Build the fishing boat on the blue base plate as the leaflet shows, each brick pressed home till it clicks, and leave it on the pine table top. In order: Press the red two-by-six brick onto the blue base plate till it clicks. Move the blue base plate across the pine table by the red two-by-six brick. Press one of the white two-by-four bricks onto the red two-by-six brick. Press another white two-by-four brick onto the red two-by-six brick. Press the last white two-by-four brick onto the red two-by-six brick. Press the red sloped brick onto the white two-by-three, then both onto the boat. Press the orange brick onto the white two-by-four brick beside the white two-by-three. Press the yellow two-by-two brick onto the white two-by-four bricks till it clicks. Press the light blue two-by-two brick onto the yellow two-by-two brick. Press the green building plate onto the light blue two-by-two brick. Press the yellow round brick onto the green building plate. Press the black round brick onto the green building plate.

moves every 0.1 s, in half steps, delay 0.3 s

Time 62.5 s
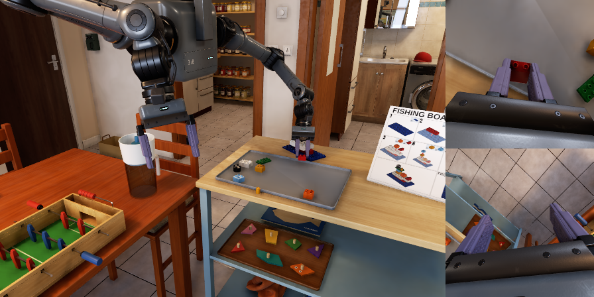C522 R471572409518595475408508462094e391481444 L581635555489574433401500517031e562546660

L501492508498466500500
L501492508500466500500
L501490508500464500500
L501492510500464500500
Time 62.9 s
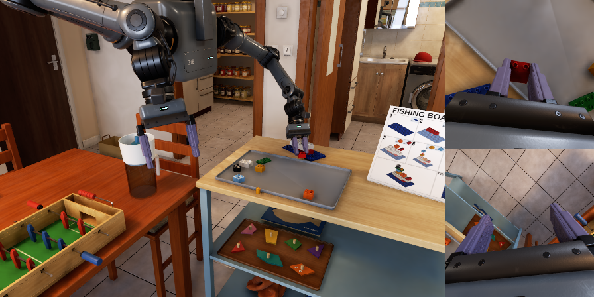C522 R471571409518595475408508462094e391481444 L581633556507573432401500489031e558545666

L501492510500466500500
L499492510500466498500
L499492510500464498500
L499492510500464500500
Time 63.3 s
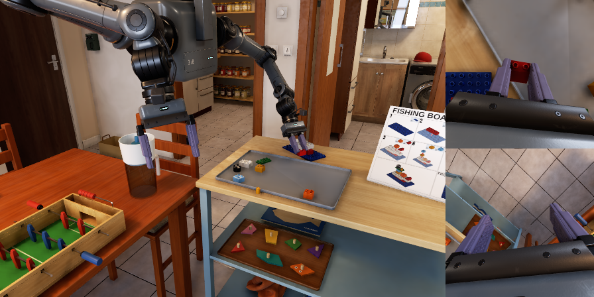C522 R471572409518595475408508462094e391481444 L581631559525574437407500463031e555545670

L500490512500466500500
L498490514500466500500
L498492516500464500500
L496492516500468500500
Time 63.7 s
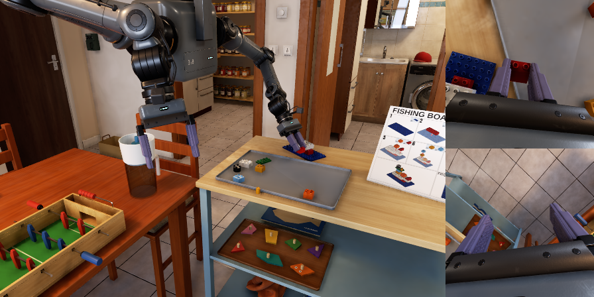C522 R471571409518595475408508462094e391481444 L581629561541573446421500439031e552547671

L494492513500474500500
L498496512500480498500
L499500508500486498500
L499502506500490500500
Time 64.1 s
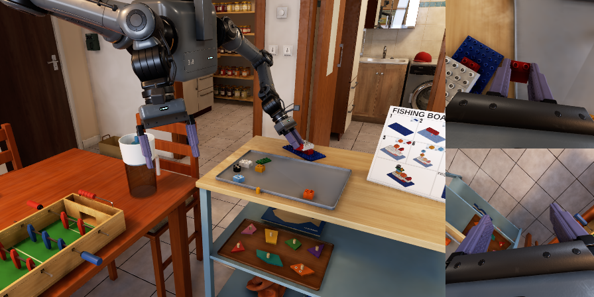C522 R471571409518595475408508462094e391481444 L580627564553574458438500421031e550550671

L500502502
hold
hold
hold
